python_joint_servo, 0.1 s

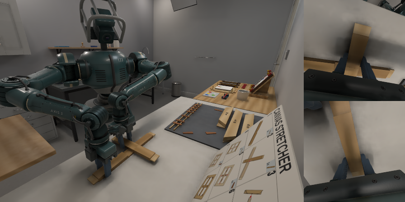R joints 85 36 -98 82 88 -78 -63, 527 -193 14, 0 0 -100, 94 34 0, 35. L joints 91 -3 -107 75 95 -80 -82, 435 -66 20, -2 10 -99, -34 93 10, 35. Torso joints 312. Base. Camera 944 -266 422, -78 52 -35, 56 83 0
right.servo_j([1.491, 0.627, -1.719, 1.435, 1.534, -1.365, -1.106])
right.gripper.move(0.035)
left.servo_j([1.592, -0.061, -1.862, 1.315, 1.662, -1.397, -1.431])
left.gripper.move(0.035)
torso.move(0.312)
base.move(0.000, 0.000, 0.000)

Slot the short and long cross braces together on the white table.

right.servo_j([1.491, 0.627, -1.719, 1.436, 1.535, -1.366, -1.110])
right.gripper.move(0.000)
left.servo_j([1.588, -0.102, -1.867, 1.241, 1.699, -1.397, -1.470])
left.gripper.move(0.000)
